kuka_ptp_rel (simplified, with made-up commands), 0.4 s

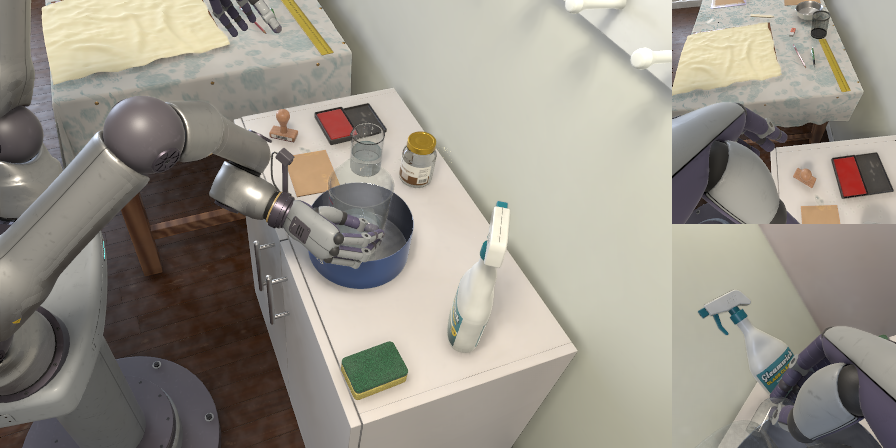R joints -30 55 98 69 -78 32, 628 -103 123, 94 6 -35, 9 -99 8, 2, tips 16 43 136, 23 61 137, 6 62 137, -13 59 131. L joints -25 13 96 -45 82 157, 497 273 320, 50 -17 -85, 33 -87 37, 106, tips 17 12 136, 28 -115 137, 6 -116 138, -18 -116 134. Camera 395 -720 887, 17 64 -75, 97 -22 3

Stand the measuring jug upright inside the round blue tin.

R: PTP_REL {A1 0.08, A2 0.17, A3 -0.01, A4 -0.11, A5 -0.23, A6 -0.25}
R: GRIP(0.0)
